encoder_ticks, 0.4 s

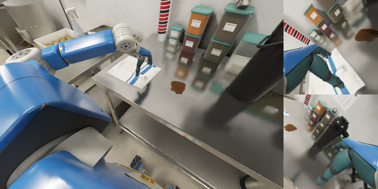R joints 85 102 -46 129 -79 79 -136, 439 -250 1157, 0 0 -100, 99 17 0, 96, tips 15 -12 123, 21 106 124, 4 106 125. L joints 24 80 -17 122 62 -70 41, 529 320 934, 1 0 -100, -100 5 -1, 96, tips 15 9 124, 21 -103 125, 4 -102 126. Torso joints 542. Base. Head 35 51. Camera 115 44 1327, 52 36 -78, 57 -82 0
3012,3210,1523,3512,1155,2944,500,96,15,-12,123,21,106,124,4,106,125,2320,2954,1851,3435,2752,1249,2520,96,15,9,124,21,-103,125,4,-102,126,542,0,0,2048,2446,2626

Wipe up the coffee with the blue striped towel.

3012,3210,1523,3512,1155,2944,500,96,15,-12,123,21,106,124,4,106,125,2312,2954,1851,3436,2748,1255,2520,78,15,-5,125,21,-91,125,4,-91,126,542,0,0,2048,2446,2626
